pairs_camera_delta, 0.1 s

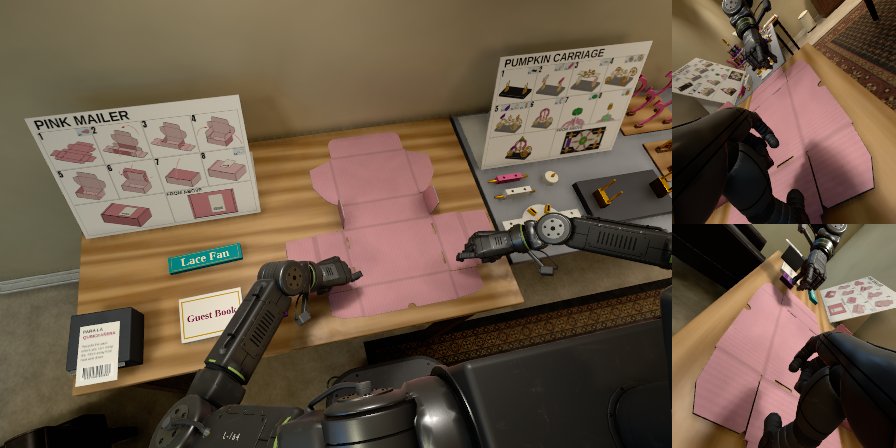R 325 90 957, -22 42 88, -97 -6 -22, 31, tips 13 10 91, 13 69 91, 5 37 62, -8 34 56, -18 33 50. L 9 141 909, 10 36 93, -93 37 -5, 31, tips 13 -9 91, 13 -69 91, 6 -37 63, -9 -33 55, -18 -33 50. Base. Camera 925, 6 -43 -90

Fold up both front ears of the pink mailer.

R: position x=+15 y=+25 z=+4 rotation rx=-0.1 ry=+1.0 rz=-1.7 grip=+1 thumb thumb_x=+0 thumb_y=+0 thumb_z=+0 index index_x=+1 index_y=+0 index_z=+0 middle middle_x=+0 middle_y=+0 middle_z=+0 ring ring_x=+0 ring_y=+0 ring_z=+0 little little_x=+0 little_y=+1 little_z=+0 | L: position x=-7 y=+30 z=+1 rotation rx=-1.1 ry=-1.1 rz=+2.0 grip=+1 thumb thumb_x=+0 thumb_y=+0 thumb_z=-1 index index_x=+0 index_y=+0 index_z=+0 middle middle_x=+0 middle_y=+0 middle_z=+0 ring ring_x=+0 ring_y=+0 ring_z=+1 little little_x=+0 little_y=+0 little_z=+0 | base forward=+0 left=+0 turn_left=+0.0
